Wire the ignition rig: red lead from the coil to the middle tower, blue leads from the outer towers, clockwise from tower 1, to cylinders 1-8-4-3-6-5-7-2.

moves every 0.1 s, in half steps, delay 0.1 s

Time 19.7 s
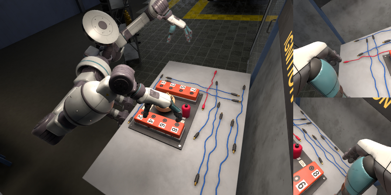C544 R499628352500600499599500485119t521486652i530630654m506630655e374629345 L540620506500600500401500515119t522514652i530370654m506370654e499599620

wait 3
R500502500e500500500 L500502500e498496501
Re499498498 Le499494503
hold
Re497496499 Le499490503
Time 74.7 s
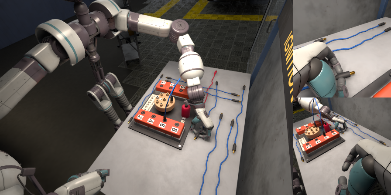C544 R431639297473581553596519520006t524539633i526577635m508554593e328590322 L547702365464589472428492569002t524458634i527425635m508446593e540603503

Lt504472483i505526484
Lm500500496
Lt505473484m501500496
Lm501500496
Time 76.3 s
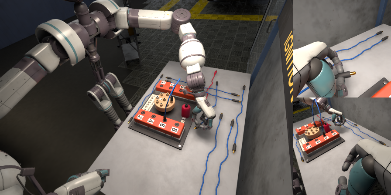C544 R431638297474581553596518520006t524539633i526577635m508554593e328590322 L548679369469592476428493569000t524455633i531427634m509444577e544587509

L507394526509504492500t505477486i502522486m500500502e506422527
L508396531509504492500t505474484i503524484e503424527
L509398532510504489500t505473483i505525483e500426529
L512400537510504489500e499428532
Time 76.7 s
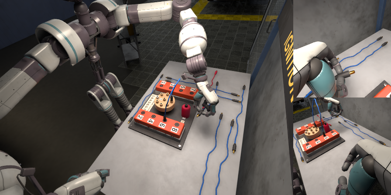C544 R431638297474581553596518520006t524539633i526577635m508554593e328590322 L550657375475595482429495570000t524455632i527427634m509444578e545571515

L512400537508504490500e496430534
L513404542509502492500e493434538
L514402543508502490500e492436539
L515404550510504489500e489438543
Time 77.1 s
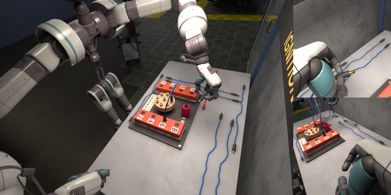C544 R431639297474581553596518520006t524539633i526577635m508554593e328590322 L553637383482598488430496571000t524455632i527427634m509444578e544556522

L515408552510504489500e488444544
L519404552508504490500e487446546
L519408555508504490500e486450548
L523414557509502492500e484456549
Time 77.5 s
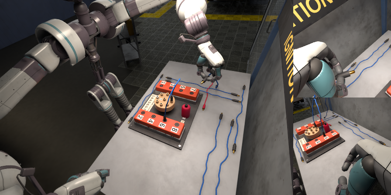C544 R431638297474581553596518520006t524539633i526577635m508554593e328590322 L556617394490599493432498573000t524455632i527427634m509444578e542544532

L526406555506502491500e481456548
L530410554506504494500e482462545
L532418553506504494500t505476485i505524484e485472543
L529418553504502495500t504479488i504521486e483474544
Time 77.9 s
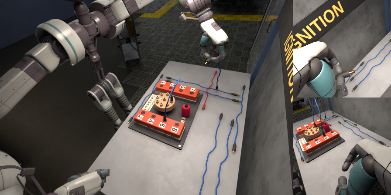C544 R431639297474581553596519520006t524539633i526577635m508554593e328590322 L562599406496600498433499574000t524455632i527427634m509444578e538536542

L525424553504502495500t504478488i504522486e483478544
L518436557t504481490i504519488m500500499e483484547
L509448561502502499500t503485493i503516491e483492551
L499454565t502489495i502512493e480494558
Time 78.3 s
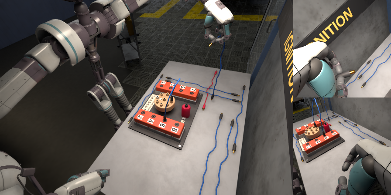C544 R431639297474581553596518520006t524539633i526577635m508554593e328590322 L567583417499600500434500576000t525455632i528427634m509444578e535532552

L491466570503502501500
L481476577m500500501
L467484581500502500500t503485493i500514492
L457492588500502500500t503486493e467516586
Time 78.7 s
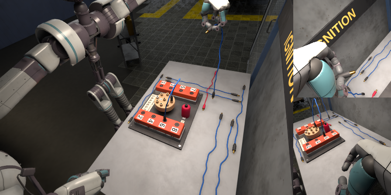C544 R431639297474581553596518520006t524539633i526577635m508554593e328590322 L566575432500600500435499576000t525455633i528427634m509444577e531532566

L450500592e462520589
L445504595t504483491i504517490e460526588
L442506595t503480489i504519488e458536589
L442508595t504477487i505522486e452536588
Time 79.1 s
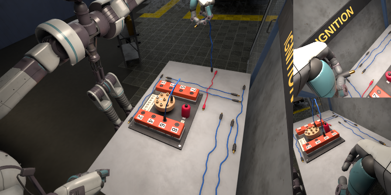C544 R431638297474581553596518520006t524539633i526577635m508554593e328590322 L556574451501600500436501577000t525455632i527427634m509444578e523537584

L444506594501502502500t504475485i505524483
L445508591t505473484i506525482
L448516586t505472483i506527481
L455526574
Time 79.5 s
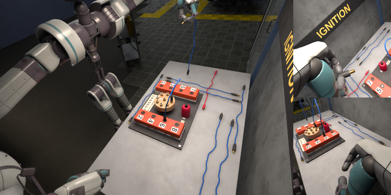C544 R431639297474581553596518520006t524539633i526577635m508554593e328590322 L544576470501600499437501577000t525455632i527427634m509444578e512546603

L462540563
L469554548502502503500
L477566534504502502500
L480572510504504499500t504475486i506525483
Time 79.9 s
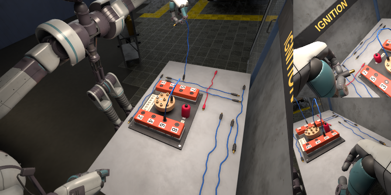C544 R431639297474581553596518520006t524539633i526577635m508554593e328590322 L535584484500600500437500578000t525455632i527427634m509444578e502557615

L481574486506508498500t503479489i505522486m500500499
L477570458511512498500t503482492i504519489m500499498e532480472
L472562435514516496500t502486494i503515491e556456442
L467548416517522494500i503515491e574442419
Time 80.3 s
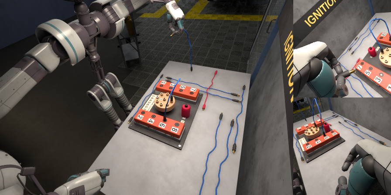C544 R431638297473581553596519520006t524539633i526577635m508554593e328590322 L531599482501600504441497581000t525455633i527427635m509444577e503560615

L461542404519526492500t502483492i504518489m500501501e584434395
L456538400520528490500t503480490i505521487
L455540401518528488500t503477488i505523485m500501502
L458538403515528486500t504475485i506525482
